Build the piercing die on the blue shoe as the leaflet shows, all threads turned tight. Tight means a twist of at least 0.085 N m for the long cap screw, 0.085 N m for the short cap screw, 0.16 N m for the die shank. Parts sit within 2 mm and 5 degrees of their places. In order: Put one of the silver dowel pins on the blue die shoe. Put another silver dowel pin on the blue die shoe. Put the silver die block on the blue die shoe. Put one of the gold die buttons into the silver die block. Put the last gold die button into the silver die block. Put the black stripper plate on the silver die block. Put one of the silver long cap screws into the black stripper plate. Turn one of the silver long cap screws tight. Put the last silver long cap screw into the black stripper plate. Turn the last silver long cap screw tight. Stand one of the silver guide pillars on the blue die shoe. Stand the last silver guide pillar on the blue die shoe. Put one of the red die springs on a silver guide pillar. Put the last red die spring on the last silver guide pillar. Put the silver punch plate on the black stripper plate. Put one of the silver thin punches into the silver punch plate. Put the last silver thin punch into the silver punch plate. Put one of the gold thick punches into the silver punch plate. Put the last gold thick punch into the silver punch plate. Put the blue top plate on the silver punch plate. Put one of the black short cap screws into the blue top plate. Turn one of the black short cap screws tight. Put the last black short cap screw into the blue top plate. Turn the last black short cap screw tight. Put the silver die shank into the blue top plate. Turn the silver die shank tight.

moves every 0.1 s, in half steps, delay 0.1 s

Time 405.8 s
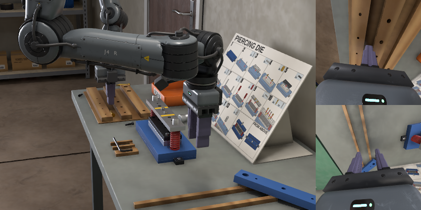C521 R529616497500600500470500595040e447558498 L466646634500600500595500530000e447515677

L501516499
L501514499
L500512500
L500510500
L500510500
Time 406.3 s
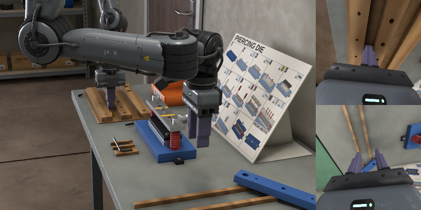C521 R529616497500600500470500595040e447558498 L466650634500600500595500530000e447517675

hold
hold
hold
L502500496
L503500489
L507500480
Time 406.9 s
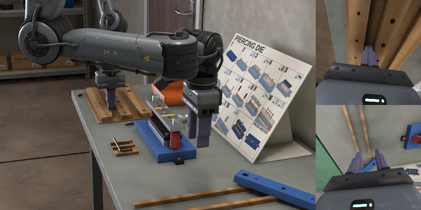C521 R529616497500600500470500595040e447558498 L466651634500600500595500530000e448518674

L507500475
L508500471e518508487
L510500469
L511500468
L510500466
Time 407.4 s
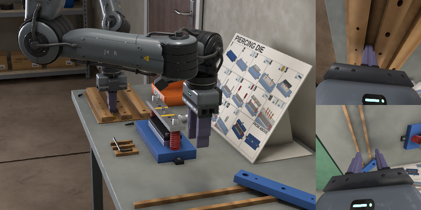C521 R529616497500600500470500595040e447558498 L468651627500600500595500530000e451521671

L510500466
L511500468
L511500468
L510500469
L510500469
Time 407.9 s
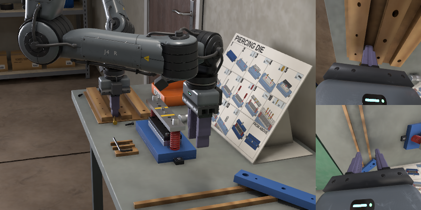C521 R529616497500600500470500595040e447558498 L472651617500600500595500530000e455525666

L511500468e519508480
L511500468
L511500468
L508500468
L510500466
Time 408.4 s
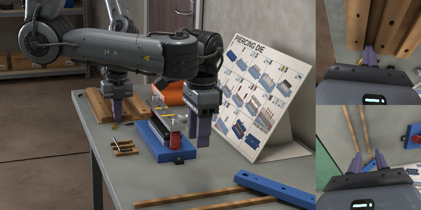C521 R529616497500600500470500595040e447558498 L474651609500600500595500530000e458527661

L508500471
L507498475
L503490489
L501480499
L501474504
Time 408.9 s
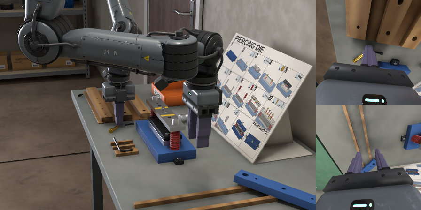C521 R529616496500600500470500595040e447558498 L476650602500600500595500530000e461529657

L500476500500500500540
L502478487500504500500
L505480476500506500500
L507478469500508500500e522498485
L506478468500508500500e525498483
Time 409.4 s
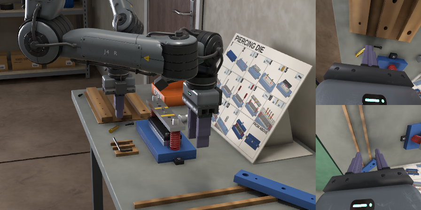C521 R529616497500600500470500595040e447558498 L477643599500600500596500527003e463526658

L504482472500506500500
L502488482501504501500
hold
hold
L500500500
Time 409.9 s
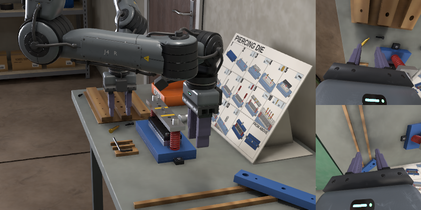C521 R529616497500600500470500595040e447558498 L477639594500600500597500523040e466526656

hold
hold
hold
hold
L497500500500516500500
L494500500499534499500
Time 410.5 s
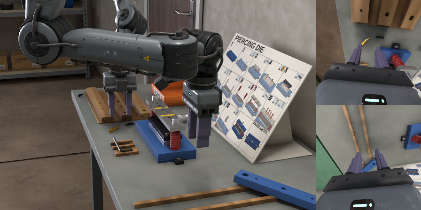C521 R529616497500600500470500595040e447558498 L477639594500600500597500523040e466526656

L492500500499548499500
L489500502500558500500
L493500501500558500500e527482491
L493500501500550500500
L494500500500536500500
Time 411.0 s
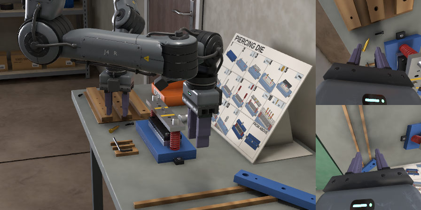C521 R529616497500600500470500595040e447558498 L475639594500600500598500478040e470523655

L494500500500522500500e500500500
L497500500500510500500
hold
hold
hold
hold
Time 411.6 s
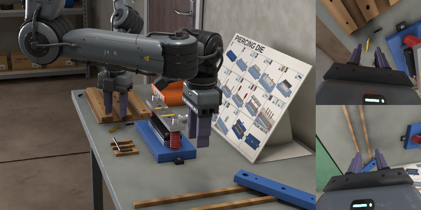C521 R529616497500600500470500595040e447558498 L474639594500600500592500460040e472522654

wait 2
L499514501500500500484
L499528501
L499536499
L499538499
L500534500499502501500e485522489
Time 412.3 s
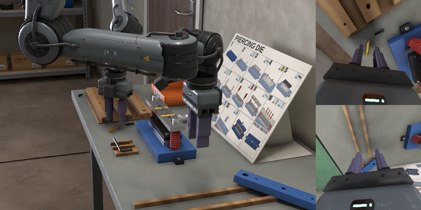C521 R529616497500600500470500595040e447558498 L474646594500600500592500460026e471525652

L500528500e476524495
L499522501500500500500e482518495
L499514501
L503506500
hold
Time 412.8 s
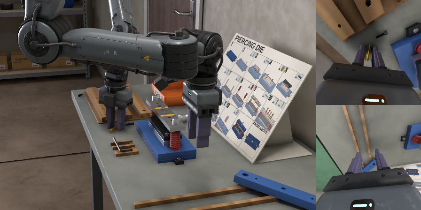C521 R529616497500600500470500595040e447557498 L474652594500600500591500459024e467530650

hold
L499500499500500500476
hold
hold
hold
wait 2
